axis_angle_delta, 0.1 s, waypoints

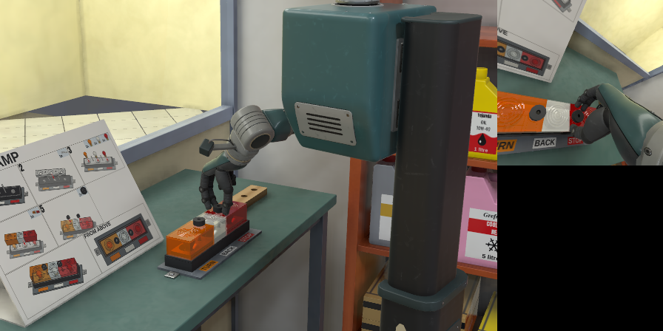R 436 -91 88, -1 -1 -100, 98 -21 -1, 35, tips 15 21 124, 24 72 126, 6 72 125, -10 41 65, -22 40 58. Base. Camera -527 954 636, 61 -73 -30, -77 -64 0

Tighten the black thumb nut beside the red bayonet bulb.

position: -0.1 -0.4 0.0; rotation: 0.00 0.00 1.00 48.3; gripper: 3.5; thumb: 0.0 0.0 0.0; index: 0.0 0.0 0.0; middle: 0.0 0.0 0.0; ring: 0.0 -0.1 0.1; little: 0.1 -0.1 0.1
base: 0.0 0.0 0.0
